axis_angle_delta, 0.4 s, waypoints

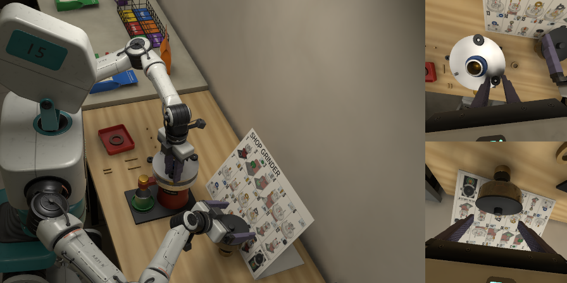R 603 -155 157, 78 33 -53, -39 92 0, 128. L 417 17 208, 0 0 -100, 46 -89 0, 34. Base. Camera 171 -1042 1434, 23 68 -70, 97 -21 12

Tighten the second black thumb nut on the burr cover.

right position: 0.0 0.0 0.0
left position: 0.0 0.0 0.0; rotation: 0.01 0.02 1.00 20.9; gripper: 0.0
base: 0.0 0.0 0.0
